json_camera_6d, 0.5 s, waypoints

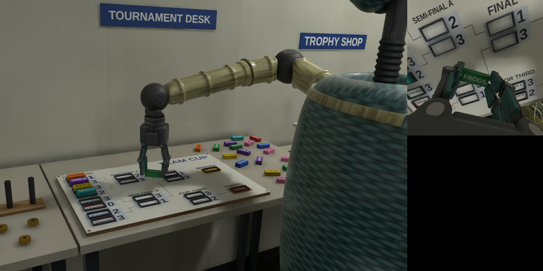R -157 105 1248, -5 96 29, 99 8 -10, 55. Base. Camera 545, 5 -95 -29
{"arm": {"position": [-0.157, 0.105, 1.248], "rotation": [0.122, -0.282, 0.952, 0.991, 0.079, -0.104], "gripper": 0.055}, "base": [0.000, 0.000, 0.000]}

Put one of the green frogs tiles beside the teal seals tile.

{"arm": {"position": [-0.297, 0.129, 1.164], "rotation": [-0.392, -0.291, 0.872, 0.918, -0.067, 0.391], "gripper": 0.044}, "base": [0.000, 0.000, 0.000]}
